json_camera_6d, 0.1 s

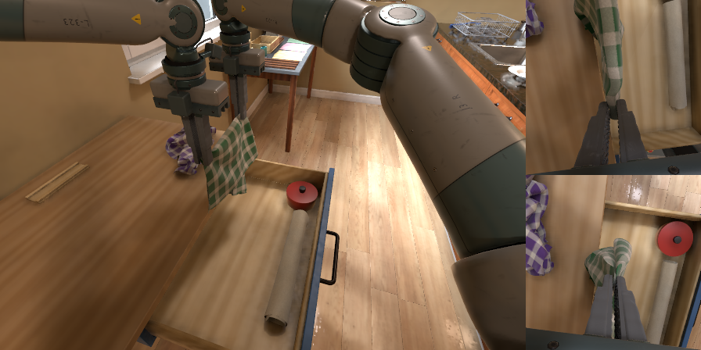R -62 -171 682, 0 75 66, 95 20 -23, 4. L -130 -38 530, 0 75 66, 95 20 -22, 11. Base. Head -14 41. Camera 1385, 0 -75 -66
{"right": {"position": [-0.062, -0.171, 0.682], "rotation": [0.299, -0.634, 0.713, 0.954, 0.195, -0.226], "gripper": 0.004}, "left": {"position": [-0.130, -0.038, 0.530], "rotation": [0.297, -0.634, 0.714, 0.955, 0.199, -0.221], "gripper": 0.011}, "base": [0.000, 0.000, 0.000], "head": [-0.251, 0.720]}

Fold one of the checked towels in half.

{"right": {"position": [-0.062, -0.173, 0.679], "rotation": [0.299, -0.633, 0.714, 0.954, 0.195, -0.226], "gripper": 0.006}, "left": {"position": [-0.130, -0.039, 0.529], "rotation": [0.297, -0.633, 0.715, 0.955, 0.199, -0.221], "gripper": 0.002}, "base": [0.000, 0.000, 0.000], "head": [-0.252, 0.721]}
